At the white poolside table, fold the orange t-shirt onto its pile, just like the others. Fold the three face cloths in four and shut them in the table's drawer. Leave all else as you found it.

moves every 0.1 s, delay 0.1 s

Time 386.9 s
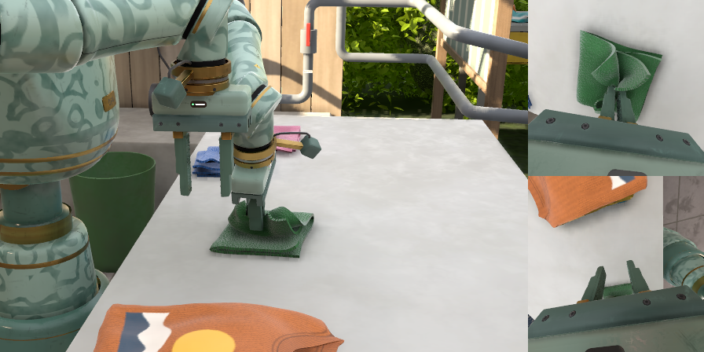C520 R483579455500600500400500509039e436520400 L501610508505595531484531406006e481532557

L498501492498499501500
L498501492498500501500
L498501492
L499501493498500500507
L499500495
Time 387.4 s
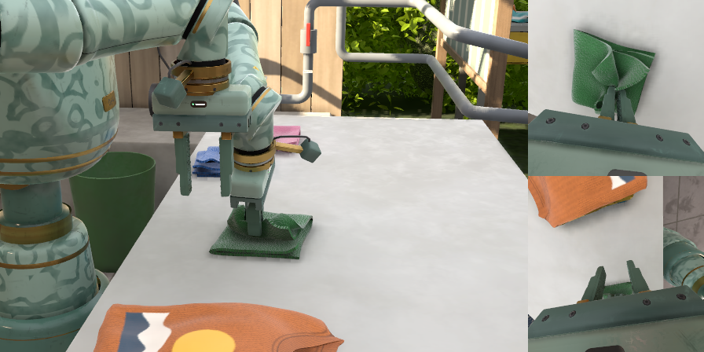C520 R483578455500600500400500509039e436520400 L500611504504596528485529405006e479533554

L499500498498500500515
L500500499497500500500
L500500499497500500500
L499500496496500501500
L498500492495500501500
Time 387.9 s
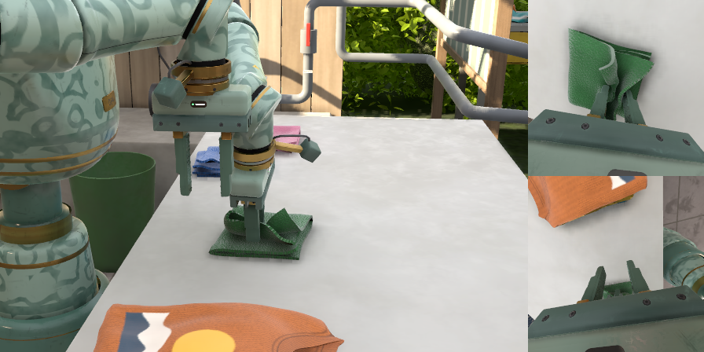C520 R483578455500600500400500509039e436520400 L500611503504597524484524404026e480533555

L498499490495500501500
L498499490494500501500
L498500490494500501500
L498500490494500501500
L499500490494500501500
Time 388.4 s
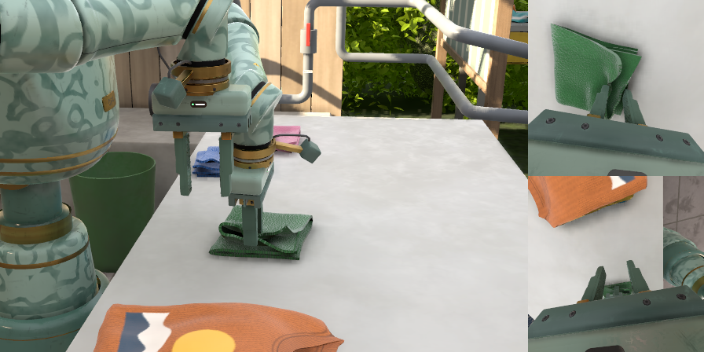C520 R483578455500600500400500509039e436520400 L499611498502599514484514402026e480534556

L499500491494500501500
L498500491494500501500
L498498491495500501500
L500491494495500500500e506494506
L500483498495500500504
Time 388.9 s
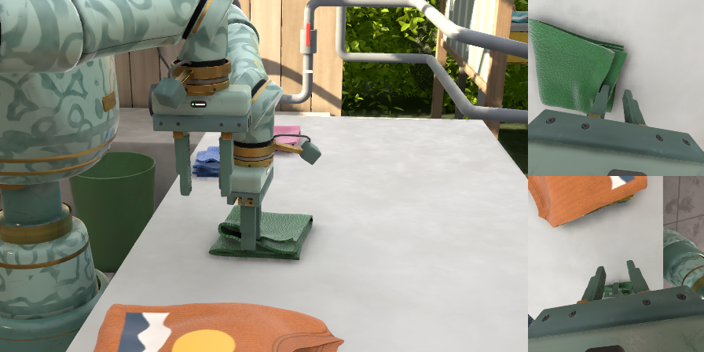C520 R483578455500600500400500509039e436520400 L499611493500600504484504401026e480535557

L501478501495500501500
L501480501496500501500
L500487500497500501500
hold
L500499500
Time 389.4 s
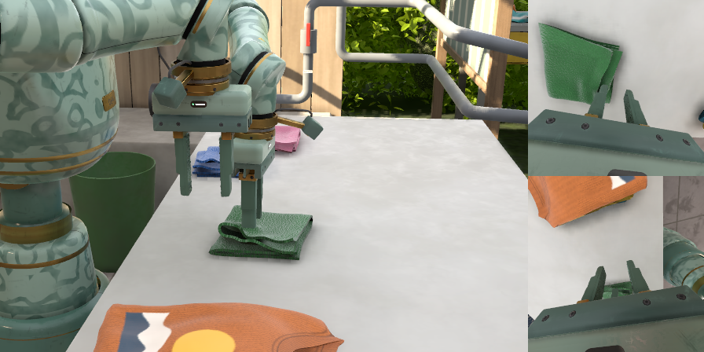C520 R483579455500600500400500509039e436520400 L499602492499600496484496401030e485531563

hold
hold
hold
L503493508500493500500
L507486517500487499500
L509484524500484499500
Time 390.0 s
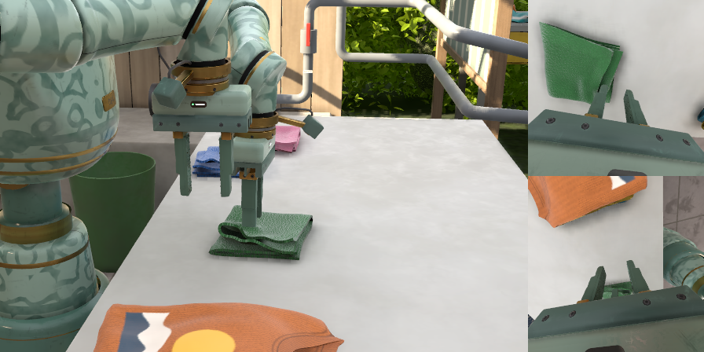C520 R483579455500600500400500509039e436520400 L499602493499600497487497401030e486530565

L509487526500484500500
L509489528500484500500
L508489530500484500500
L507490533500484500500
L507491534500485500500
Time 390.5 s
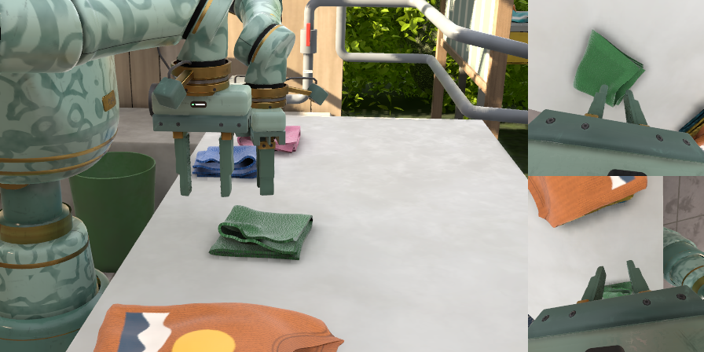C520 R483579455500600501400500509039e436520400 L504595507502600496517496402030e492526580

L507492535500485500500
L506493536500484500500
L505493538500484500500
L504493539500484500500
L503494540500485500500
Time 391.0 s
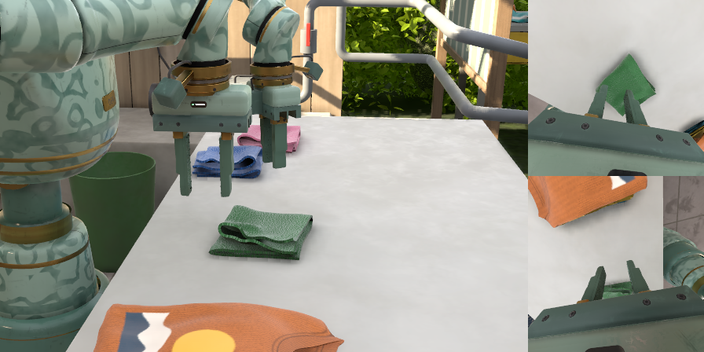C520 R483579455500600501400500509039e436520400 L507590526504600495544494411030e493522599

L503495541500485500500
L502495542500484500500
L501495543500484500500
L500496543500484500500
L499496544501484500500
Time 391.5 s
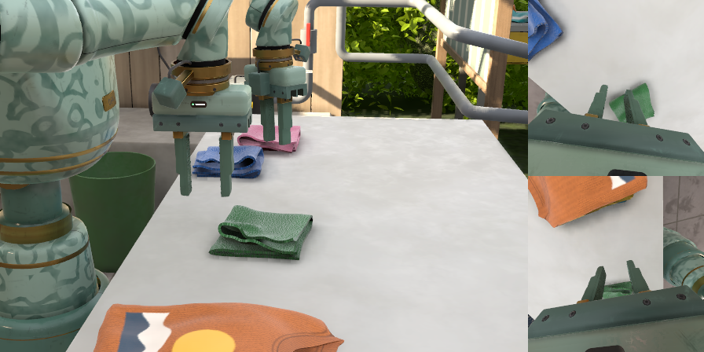C520 R483579455500600500400500509039e436520400 L508587548506600496568493427030e489518620

L497496545501485500500
L496497545500485500500
L494498545500484500500
L493498546500484500500
L492498546500485500500
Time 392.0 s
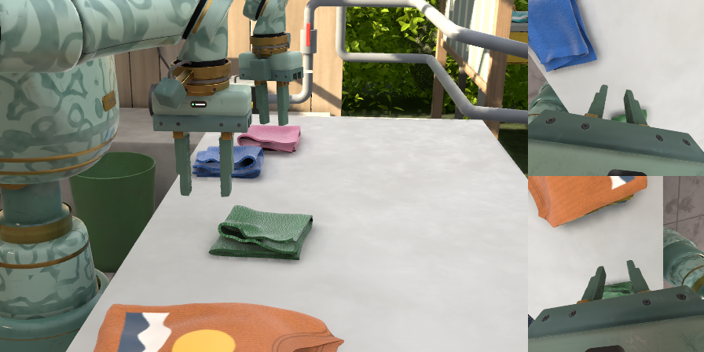C520 R483579455500600500400500509039e436520400 L506586572507600497586492450030e478514640

L490498546500485500503
L489498546500484500500
L487499545500484500500
L485500544500484500500
L483501544501485499500
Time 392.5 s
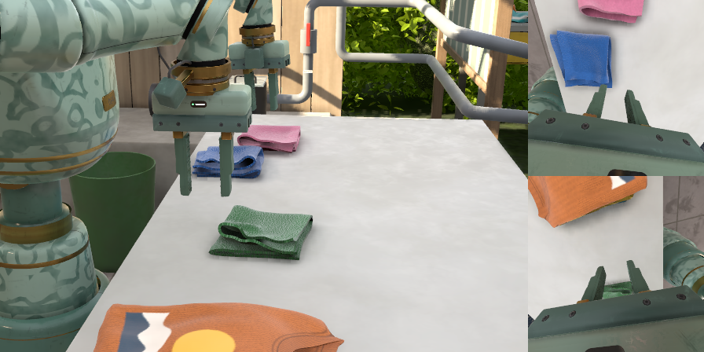C520 R483578455500600500400500509039e436520400 L501585596508600498597492477033e459509656

L481501543501491496500
L479502542501496492500
L478502540501498490500
L476503538501499490500
L474505536502499490500
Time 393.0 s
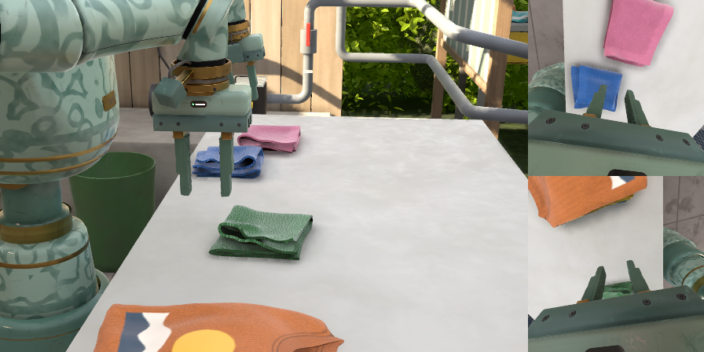C520 R483578455500600500400500509039e436520400 L490586619518598500598482492033e435501666

L472506535502499490500e451481504
L470507532501499490500
L469508530501499490500
L467510526501499490500
L466512523501499490500e457496492
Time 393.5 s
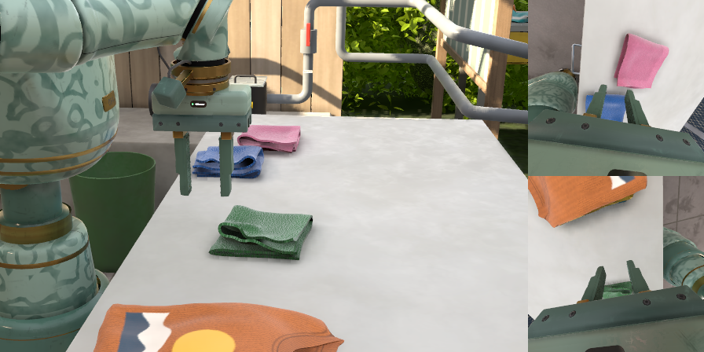C520 R483578455500600500400500509039e436520400 L475590637536593504593464493033e411491667

L465514519501499490500
L466515514502499490500
L473513508501499493500
L483511503501499495500e478511491
L488509501501499496500e498502499
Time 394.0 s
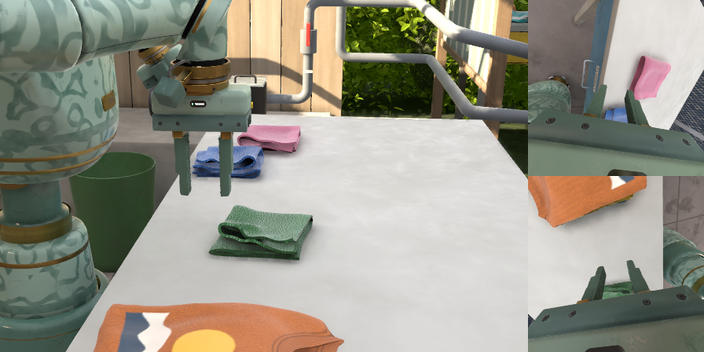C520 R483578455500600500400500509039e436520400 L457597645551586506586449495033e388494661

L486509505502499497500e525489510
L486510503501500497500e552485518
L485515497500500494500e574497520
L483520492499499491500e583521514
L481524488499498490500
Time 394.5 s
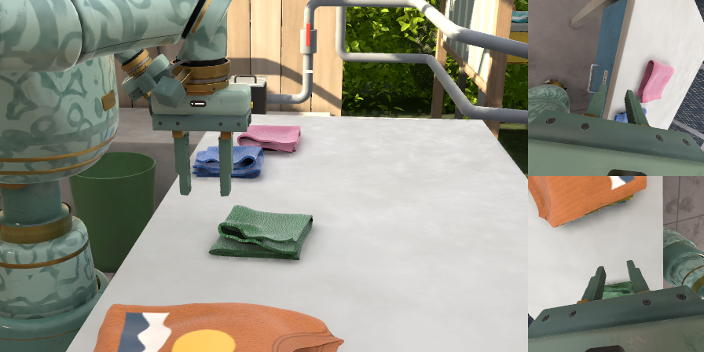C520 R483578455500600500400500509039e436520400 L449604646557582509582444493033e405492666

L481527488499498490500
L484529488500498490500e542565486
L488529487501498490500e519562482
L492529487502498490500e501554482
L496528488502498490500e491547482
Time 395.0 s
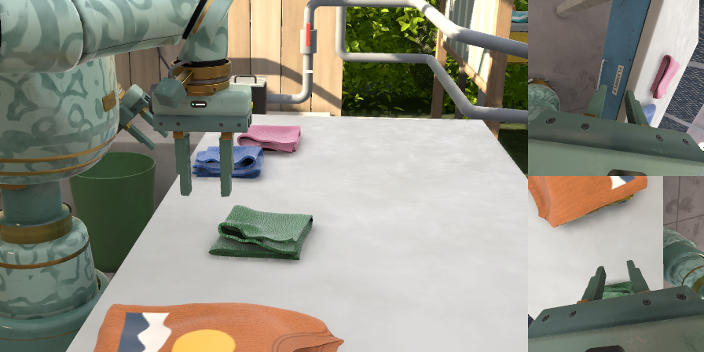C520 R483578455500600500400500509039e436520400 L441618640571570510570429495033e433520663

L498527490502498491500e488541482
L500526492502498491500
L501519494501499493500
hold
L500501500
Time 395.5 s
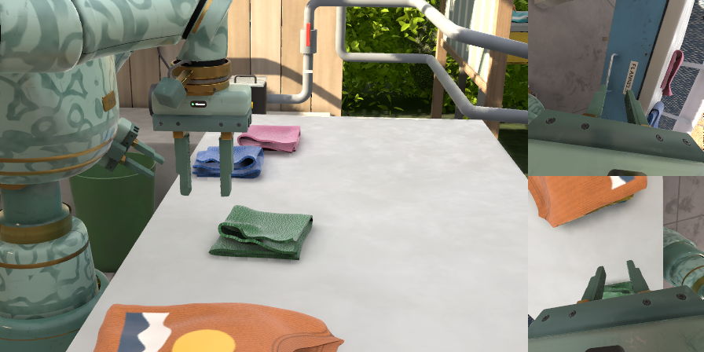C520 R483578455500600500400500509039e436520400 L441631634582556513557418494033e428541654

hold
hold
L502503501
L505507502
L507511502
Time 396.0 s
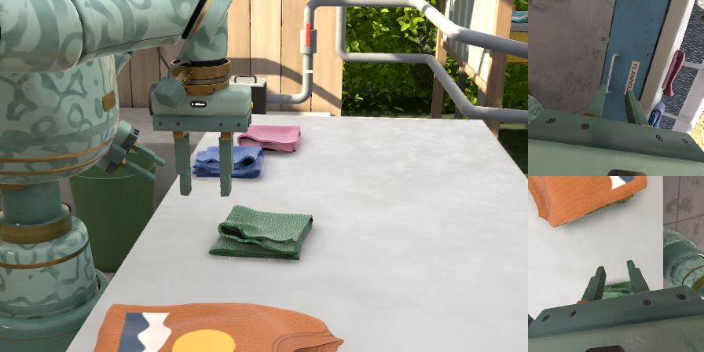C520 R483578455500600500400500509039e436520400 L442633635582556513557418494033e428542653

L508513502500500500497
L509514502
L510514502
L510514503
L510513502
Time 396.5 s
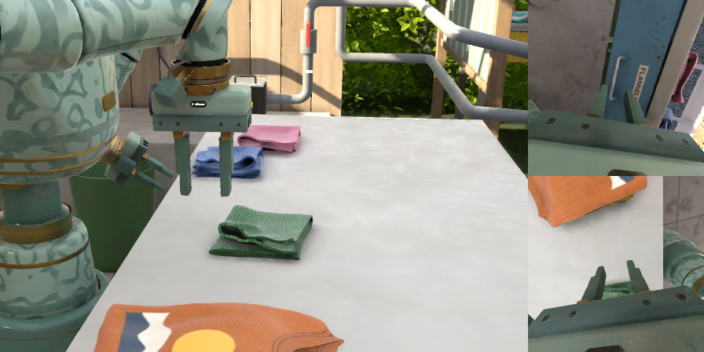C520 R483578455500600500400500509039e436520400 L447640636582556513557418494030e429545650

L510511502
L510510502500500500497
L508506501
hold
L500500501
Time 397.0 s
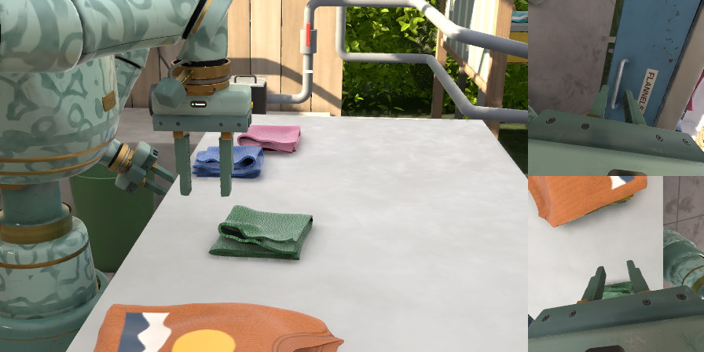C520 R483578455500600500400500509039e436520400 L452645637582556513557418494027e431548647

hold
hold
hold
L502502500
L505504501
L507504502
